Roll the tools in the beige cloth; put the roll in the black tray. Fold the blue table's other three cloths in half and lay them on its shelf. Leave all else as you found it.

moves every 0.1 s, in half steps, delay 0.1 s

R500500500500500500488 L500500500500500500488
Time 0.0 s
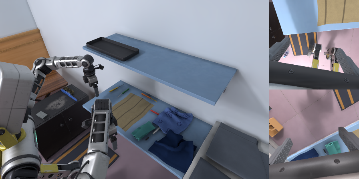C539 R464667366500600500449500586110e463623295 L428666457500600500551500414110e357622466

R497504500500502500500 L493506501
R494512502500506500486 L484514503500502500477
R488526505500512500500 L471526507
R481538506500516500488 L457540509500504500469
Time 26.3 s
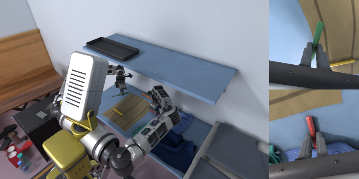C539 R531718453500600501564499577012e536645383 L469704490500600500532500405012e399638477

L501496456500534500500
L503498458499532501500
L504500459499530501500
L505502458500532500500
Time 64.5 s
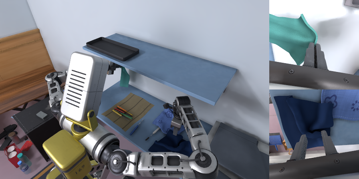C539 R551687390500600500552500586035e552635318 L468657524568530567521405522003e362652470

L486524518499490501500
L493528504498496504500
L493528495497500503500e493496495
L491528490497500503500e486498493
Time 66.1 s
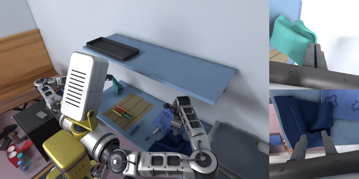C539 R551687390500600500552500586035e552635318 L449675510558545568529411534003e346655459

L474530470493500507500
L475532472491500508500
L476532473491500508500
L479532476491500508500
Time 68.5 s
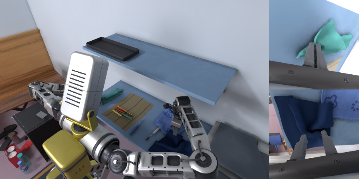C539 R551687390500600500552500586035e552635318 L430715489538582543553443562008e340656452

L500502500
hold
hold
R500500500500498500500 L492482491498502504500
R499500501 L486464481497504505500e487502482
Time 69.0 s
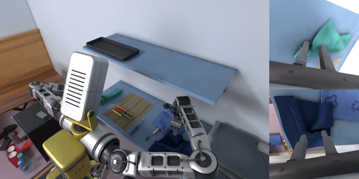C539 R551687390500600500552500586035e552635318 L430714489538582543553443562025e340656452

R499500501500498500500 L483460478497506505500e486504481
R498500504500496500500 L483466481497508508500e488502484
R496500504500494500500 L487474485499510508500e492498488
R496500504500494500500 L489484488501514507503e494500490
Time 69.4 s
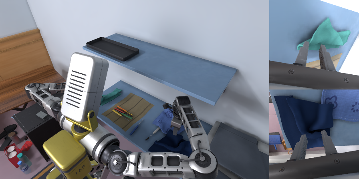C539 R551687391500600500549500587035e552636319 L427707484535585540559447561026e337657448

R494502505500494500500 L492488491502516509500e495500491
R494502505500492500500 L494488490502518509500e495500494
R493502507500490500500 L494490490502520509500e495500494
R494500508500490500500 L494490490504520510500e498500494
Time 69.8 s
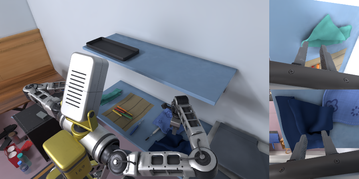C539 R549688392500600500545500589035e552635320 L425703482534586537569450552029e335656446

R492500509500490500500 L495490491504522510500e499500496
R491502508500488500500 L496492493504524510500e499500499
R491502508500488500500 L496494493502526511500e500502500
R490502509500488500500 L496492493504526510503
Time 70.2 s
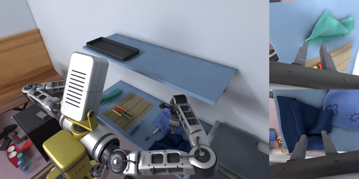C539 R548688394500600500537500593035e552634322 L423701480534588533581455538029e335657445

R490502509500486500500 L498492491505526512500
R490502509499486501500 L498492491503528513500
R491504511499486501500 L498494491503528513500
R491504511500486500500 L496496493503528513500
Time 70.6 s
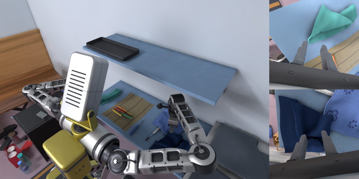C539 R545688396500600500527500596035e553634324 L423699478532590529590462519032e335657446

R488502511500486500500 L498494491503530513500
R488502511500484500500 L499494493503530513500
R489502512500484500500 L499496493505530514500
R491504511501486501500 L499496493505530514503
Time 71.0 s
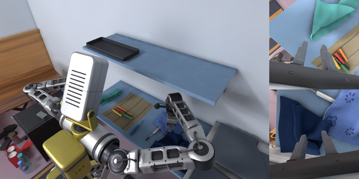C539 R543689398500600499516501599035e553634327 L422698476529592525596471497032e336656448

R490504509501486501500 L499496493503530513500
R490502509500484500500 L500496494505530512500
R489502512500484500500 L500498494505528512500
R491504511500486500500 L499498493505528514500
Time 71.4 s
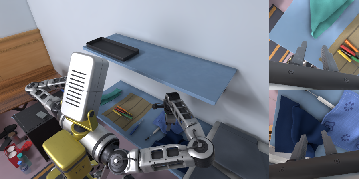C539 R541690401500600500504500600035e553634330 L422697474525594522594481473035e338656450

R490504509500486500500 L499498493505528514500
R490504509500486500500 L499498493503528513500
R491502508500486500500 L499498493502528511500
R494502508500488500500 L500498494502528511500
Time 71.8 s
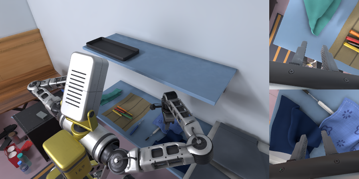C539 R538690403500600500493500600035e553634332 L422697473520596520588492452035e340655453

R494504508500488500500 L499498496502528509500
R491506508500488500500e498494510 L498498494501528507503
R493504507500488500500 L499496493501530507500
R493504507500488500500 L502496493500532506500
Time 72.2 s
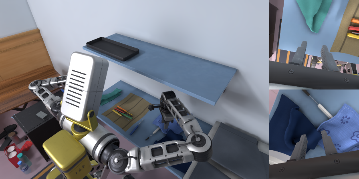C539 R537691405500600500484500599035e553633335 L421696472517597518575499434038e342655454

R494508508500488500500 L500498494500532506500
R492508509500486500500 L499498493500534506500
R493510507500486500500 L499498493500534506500
R493510507500486500500 L499498493500536506500
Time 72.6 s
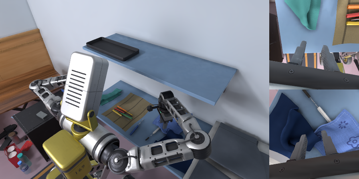C539 R535693406500600499474501596035e553633337 L422696470516598513556502417038e342655455

R492510509500484500500 L502498493500536506500
R492512509500484500500 L502498493501536507500
R493514507501486501500 L500498494499536508500
R493514507501486501500 L500498494498536507500
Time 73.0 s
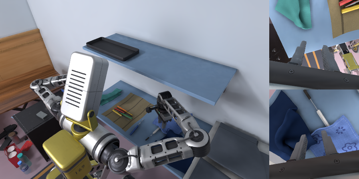C539 R533695408500600499462501593035e553634339 L422695468515599509531504405038e343655456

R491514508500484500500 L501498492500536506500
R491514508500484500500 L501498492500536506500
R494514508500486500500 L500498494500536506500
R494514508500486500500 L500498494500536506500
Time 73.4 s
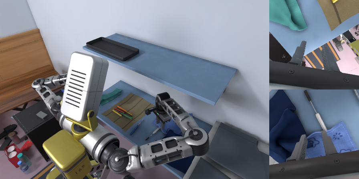C539 R531698410500600500452500588035e553636341 L422695467511599505503504400038e345655458

R493514507500486500500 L500500494501534507500
R493514507500486500500 L502500493501532507500
R493514507500486500500 L500498494500530506500
R495514507500488500500 L500498494500530506500
